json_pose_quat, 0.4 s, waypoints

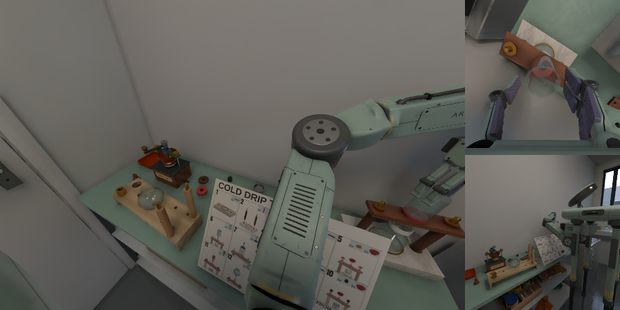R 698 -306 1045, 0 0 -100, -61 79 0, 70. Base. Camera 235 39 1346, 73 36 -57, 44 -90 0
{"arm": {"position": [0.698, -0.306, 1.045], "rotation": [0.000, -0.323, 0.947, 0.000], "gripper": 0.070}, "base": [0.000, 0.000, 0.000]}

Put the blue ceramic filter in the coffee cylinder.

{"arm": {"position": [0.687, -0.305, 1.073]}}
